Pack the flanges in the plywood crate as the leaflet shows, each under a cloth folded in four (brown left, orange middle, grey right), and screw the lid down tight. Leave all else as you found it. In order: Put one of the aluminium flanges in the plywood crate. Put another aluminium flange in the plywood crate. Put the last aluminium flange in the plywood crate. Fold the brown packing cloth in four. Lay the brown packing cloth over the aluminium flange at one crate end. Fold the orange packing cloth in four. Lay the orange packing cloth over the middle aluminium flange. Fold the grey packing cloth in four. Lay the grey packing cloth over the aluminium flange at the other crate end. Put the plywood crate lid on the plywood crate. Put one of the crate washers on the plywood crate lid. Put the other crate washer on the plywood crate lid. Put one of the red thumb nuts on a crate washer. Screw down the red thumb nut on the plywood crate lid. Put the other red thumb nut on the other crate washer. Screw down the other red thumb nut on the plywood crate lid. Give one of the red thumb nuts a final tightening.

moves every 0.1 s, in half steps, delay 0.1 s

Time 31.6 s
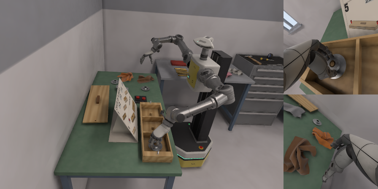C530 R526676725500600500401500489104t509490633i525612635m507613635r489613631e617620785 L537707450500600499575500566040t513481634i526425636m507425635r489453560e637628482

Lt497473494
Lt497473493
Lt497473493
Lt498485497i499508498m500506498
Lt500499500i500501500m500501500
Lt500501500i500499500m500499500
hold
Lt500501500i500499500m500499500
Li500499500m500499500
Lt499504500i500496500m500496500
Lt499506500i500490500m500489500r500502505
Lt499507500i500488500m500488500r500503507
Lt499505500i500490500m500490500r500503507
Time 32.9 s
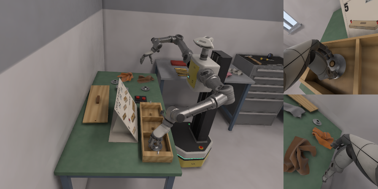C530 R526676725500600500401500489104t509490633i525612635m507613635r489613631e617620785 L537707450500600500575500566056t512488634i526416636m507416636r489455563e637628482

Lt500502500r500501506
Lt500499500
hold
Lr500500501
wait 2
L502484501
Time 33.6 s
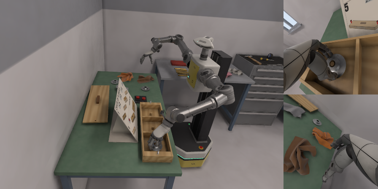C530 R526676725500600500401500489104t509490633i525612635m507613635r489613631e617619785 L537707450500600500575500566065t512490634i526409636m507409636r489456571e637628482

L502468501
L501448503
L502436501
L502430501
L502434501
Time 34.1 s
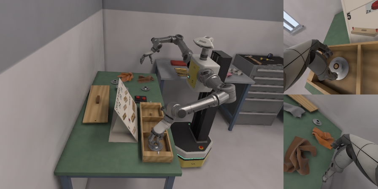C530 R526676725500600500401500489104t509490633i525612635m507613635r489613631e617619785 L537696450500600499575500566065t512490634i526409636m507409636r489456571e640624482

L502446501
L502460501
L502478501
hold
L502498501
